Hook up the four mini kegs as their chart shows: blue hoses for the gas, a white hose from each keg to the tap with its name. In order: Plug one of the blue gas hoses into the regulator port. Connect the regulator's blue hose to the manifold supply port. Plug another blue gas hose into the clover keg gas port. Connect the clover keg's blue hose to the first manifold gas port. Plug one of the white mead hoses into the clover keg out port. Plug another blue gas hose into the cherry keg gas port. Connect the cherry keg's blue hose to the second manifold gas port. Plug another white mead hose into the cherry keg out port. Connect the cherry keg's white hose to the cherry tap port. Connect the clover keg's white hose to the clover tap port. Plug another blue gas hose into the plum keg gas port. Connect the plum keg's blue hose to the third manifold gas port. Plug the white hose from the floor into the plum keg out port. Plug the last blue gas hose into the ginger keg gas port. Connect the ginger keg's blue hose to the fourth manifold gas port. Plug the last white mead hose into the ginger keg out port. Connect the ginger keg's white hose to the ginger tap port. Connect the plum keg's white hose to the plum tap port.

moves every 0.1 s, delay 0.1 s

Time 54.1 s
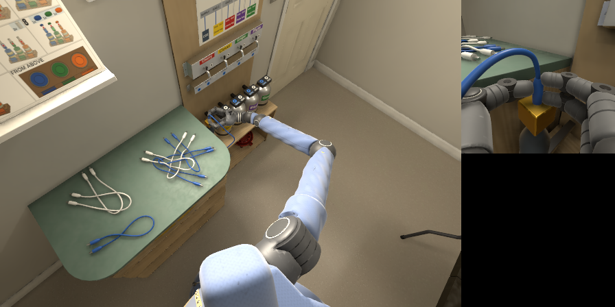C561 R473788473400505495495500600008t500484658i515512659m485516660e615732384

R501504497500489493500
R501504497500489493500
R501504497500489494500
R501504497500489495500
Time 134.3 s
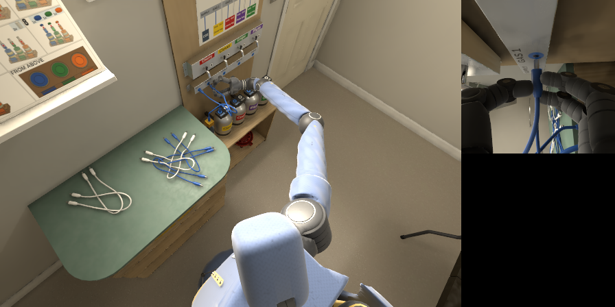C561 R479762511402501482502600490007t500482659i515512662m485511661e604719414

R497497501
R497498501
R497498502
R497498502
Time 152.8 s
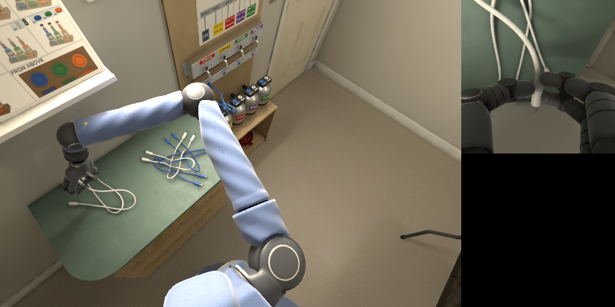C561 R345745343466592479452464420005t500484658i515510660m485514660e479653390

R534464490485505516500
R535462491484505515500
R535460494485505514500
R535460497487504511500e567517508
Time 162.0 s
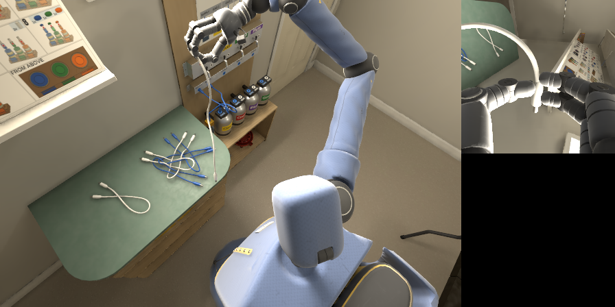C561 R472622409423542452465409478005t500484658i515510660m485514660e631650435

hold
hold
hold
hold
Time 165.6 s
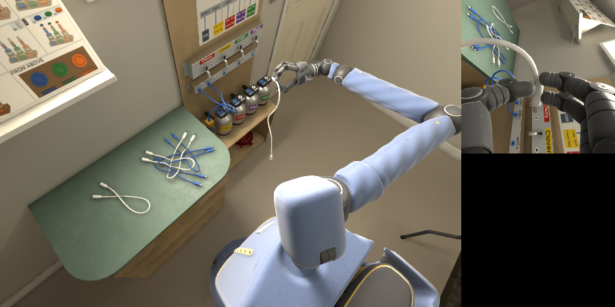C561 R560700467405519476474408530005t500484658i515510660m485514660e698657380

R523533523497505481500e490483512
R524533523497505481500
R524533524498506481500
R524534524498507481500
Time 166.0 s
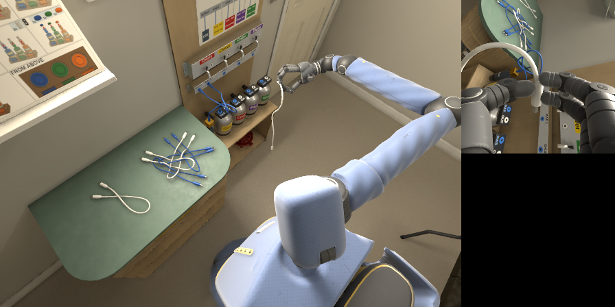C561 R569714476410538480457417536005t500484658i515510660m485514660e695652384

R524535525498508480500
R525537526498509479500
R526539527499509479500
R527543529500511478500
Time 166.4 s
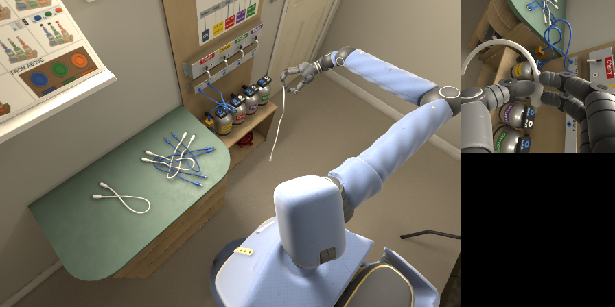C561 R579730488421560488441432544005t500484658i515510660m485514660e689647390

R527546529500513477500
R523547527501514477500
R517547524501514479500
R510543520501515483500
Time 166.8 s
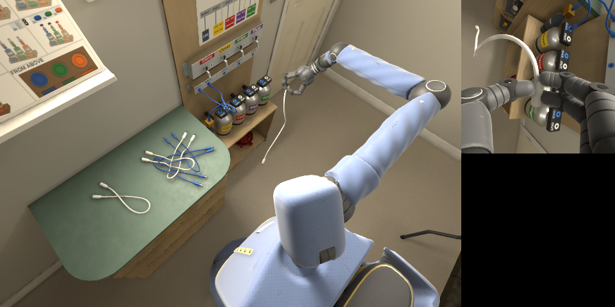C561 R591752502444583501432453556005t500484658i515510660m485514660e682653401

R504537517501516490500
R498527512501518501500
R492517508500519511500
R486509503499518520500
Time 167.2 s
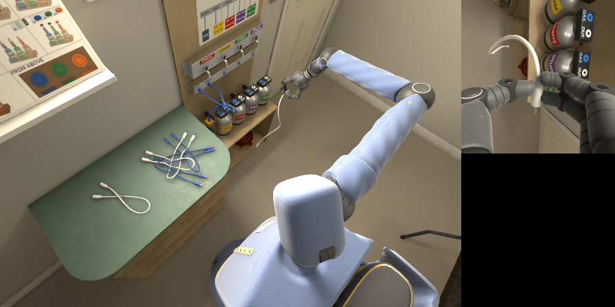C561 R592767510452587512443459571005t500484658i515510660m485514660e681657402

R481505500499517525500
R475504496498517529500
R468504493496517531500
R463505490495515533500
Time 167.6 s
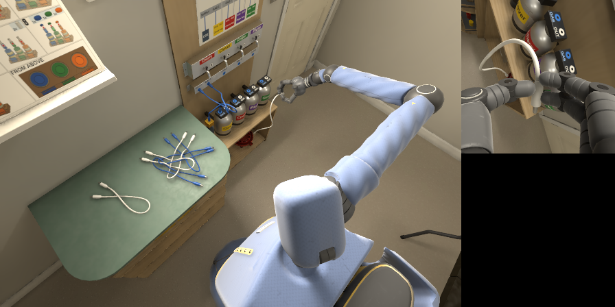C561 R585770510433571521473450582005t500485658i515510660m485514660e684656399

R462504490494513534500
R460505490493511535500
R459504492492509534500
R457505493491507533500
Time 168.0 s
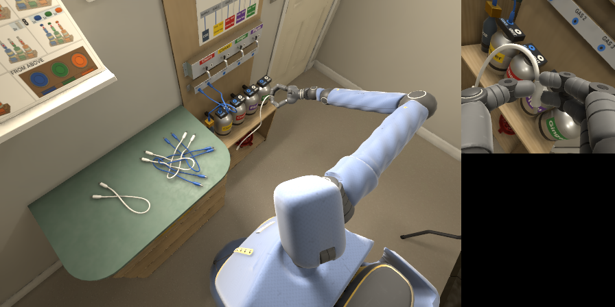C561 R570771507413540529510457590005t500484658i515510660m485514660e684666400

R456505494491505530500
R454506495492503524500
R453506496492501518500
R454506498492500512500
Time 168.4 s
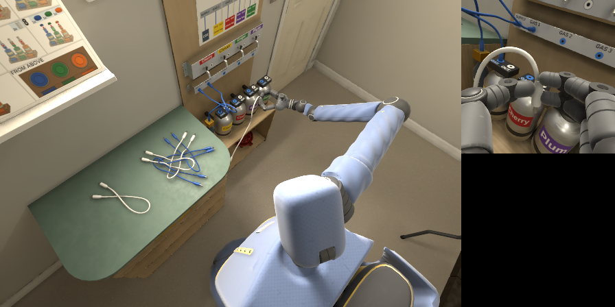C561 R550774505406507532530480593005t500484658i515510660m485514660e674689411

R455506498493499508500
R456506499494498505500
R457505498495498503500
R459503497496498502500
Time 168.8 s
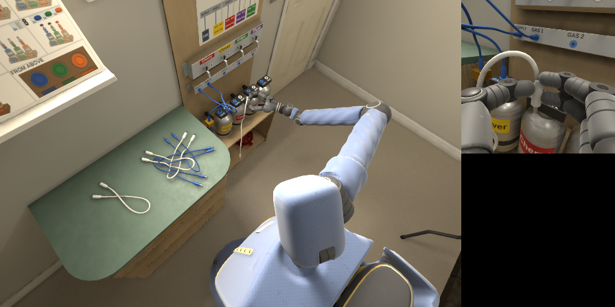C561 R531778504404501529529493595005t500484658i515510660m485514660e666700416

R461501495498498501500
R464500494499498500500
R467498493500498499500
R472498493500498498500
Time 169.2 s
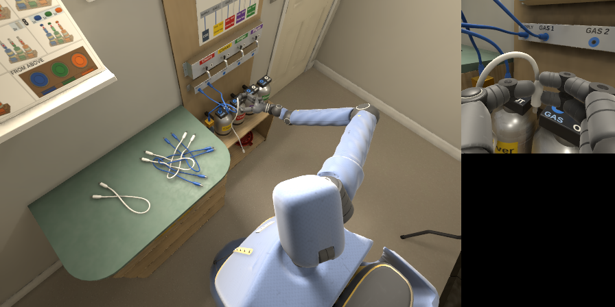C561 R516779502404500527526496596005t500484658i515510660m485514660e660706418

R475498493
R479498493500498499500
R483498494
R486498495
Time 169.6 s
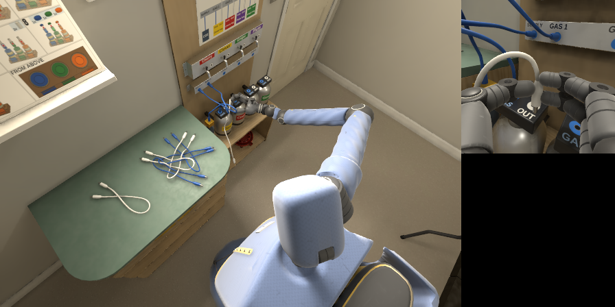C561 R506779499403502524524496597005t500484658i515510660m485514660e657709420

R488498495
R492498496
R495498497
Re496500503
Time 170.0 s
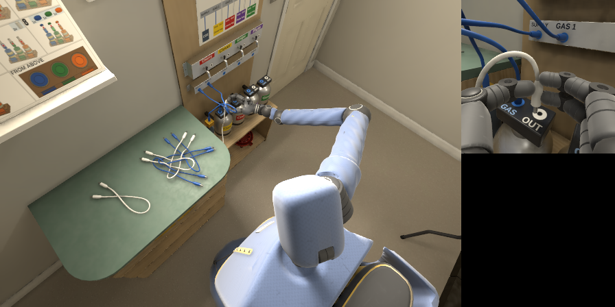C561 R502779498403502524524496597005t500484658i515510660m485514660e655710421

hold
hold
hold
R500498499499500500500
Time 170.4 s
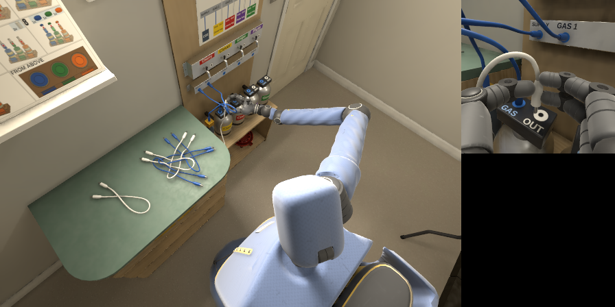C561 R501779498403502524524496597005t500484658i515510660m485514660e655709421

hold
hold
hold
hold
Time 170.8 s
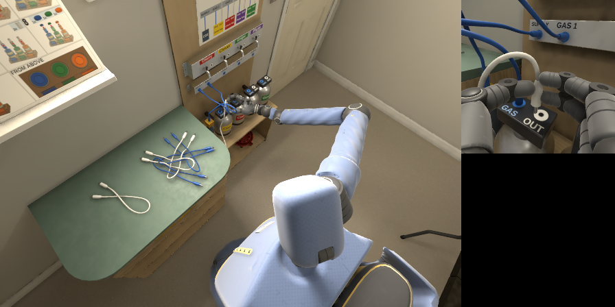C561 R501779498403502524524496597005t500484658i515510660m485514660e655709421

hold
hold
hold
hold
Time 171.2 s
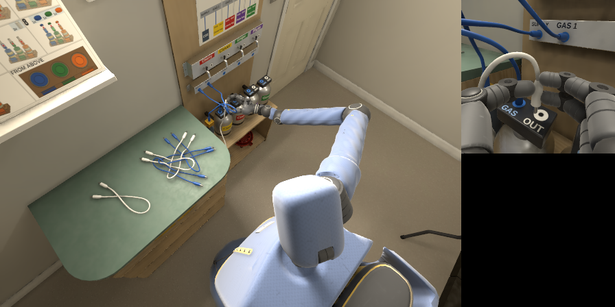C561 R501779498403502524524496597005t500484658i515510660m485514660e655709421

hold
hold
hold
R500499500
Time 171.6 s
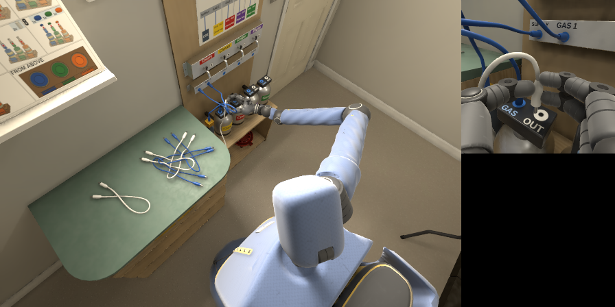C561 R501779498403502524524496597005t500484658i515510660m485514660e655709421

R500500502501500502500
R499501503501500503500
R499502504501500504500
R499501504501500504500
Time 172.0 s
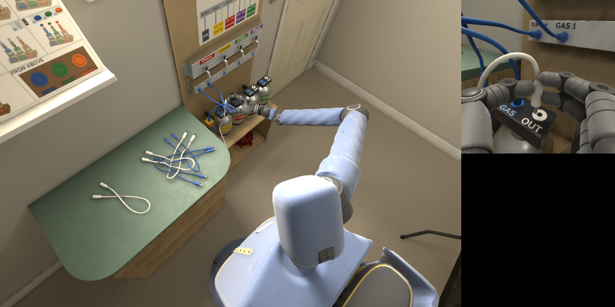C561 R501780499403499524524496597005t500484658i515510660m485514660e653712422

R498502503501500504500
R499502503
R499503501
R500502499
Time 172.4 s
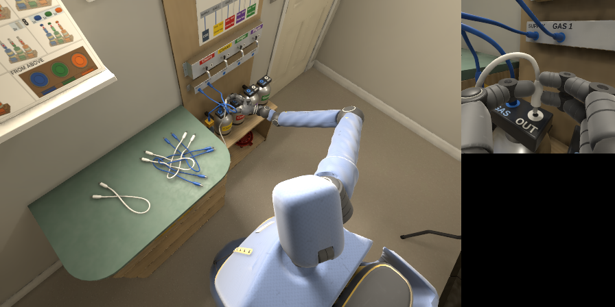C561 R501781501403495523524496597005t500484658i515510660m485514660e650716422

R500502498
R500503499
R500503499
R500503499
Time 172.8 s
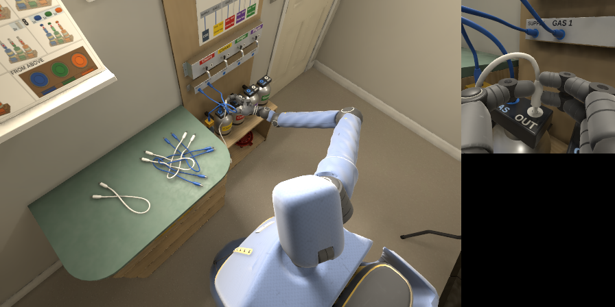C561 R500783501403495524524496597005t500484658i515510660m485514660e650717422

R500503498
R500502498
R501502499500500500500
R500498499
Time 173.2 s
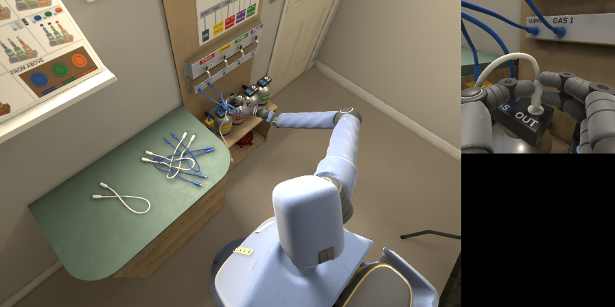C561 R500784501403494524524496597005t500484658i515510660m485514660e649718422

hold
hold
hold
hold
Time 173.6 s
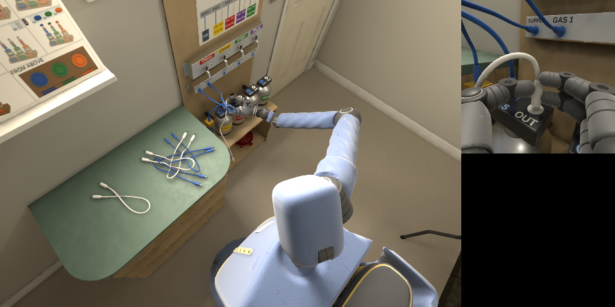C561 R500784501403494524524496597005t500484658i515510660m485514660e649718422

hold
R501497499
R501498499
R501500499
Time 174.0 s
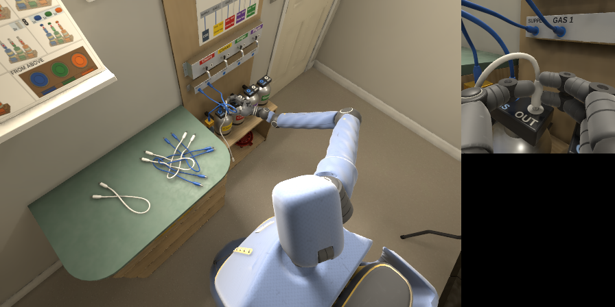C561 R500784501403494524524496597005t500484658i515510660m485514660e649718422

R501503499
R502505498
R501506498
R501506498
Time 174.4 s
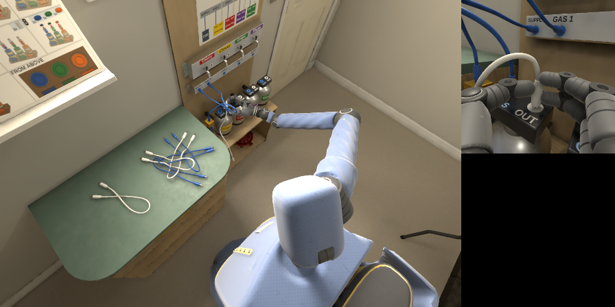C561 R501785501403494524524496597005t500484658i515510660m485514661e649719422

R501508498
R501509498
R501509498
hold
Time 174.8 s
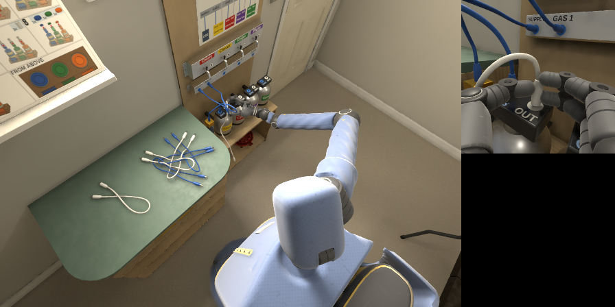C561 R501786501403494524524496597005t500484658i515510660m485514660e648720422

hold
hold
hold
R501502498
